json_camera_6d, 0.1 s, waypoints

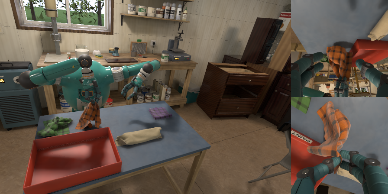R -300 25 936, 6 89 45, 49 -42 77, 0, tips 0 -7 142, 12 8 145, -12 7 144. L -128 -9 1070, -62 78 -5, 51 36 -78, 64, tips 0 41 145, 12 -40 147, -12 -40 146. Base. Camera 689, 11 -88 -46
{"right": {"position": [-0.300, 0.025, 0.936], "rotation": [-0.872, -0.171, 0.459, 0.486, -0.415, 0.769], "gripper": 0.000, "thumb": [0.000, -0.007, 0.142], "index": [0.012, 0.008, 0.145], "middle": [-0.012, 0.007, 0.144]}, "left": {"position": [-0.128, -0.009, 1.070], "rotation": [0.592, 0.507, 0.627, 0.514, 0.361, -0.778], "gripper": 0.064, "thumb": [0.000, 0.041, 0.145], "index": [0.012, -0.040, 0.147], "middle": [-0.012, -0.040, 0.146]}, "base": [0.000, 0.000, 0.000]}

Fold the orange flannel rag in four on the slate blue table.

{"right": {"position": [-0.297, 0.009, 0.930], "rotation": [-0.917, -0.092, 0.388, 0.386, -0.454, 0.803], "gripper": 0.001, "thumb": [0.000, 0.009, 0.134], "index": [0.012, -0.005, 0.139], "middle": [-0.012, -0.006, 0.138]}, "left": {"position": [-0.127, -0.012, 1.068], "rotation": [0.559, 0.530, 0.638, 0.523, 0.372, -0.767], "gripper": 0.065, "thumb": [0.000, 0.040, 0.145], "index": [0.012, -0.040, 0.147], "middle": [-0.012, -0.040, 0.146]}, "base": [0.000, 0.000, 0.000]}
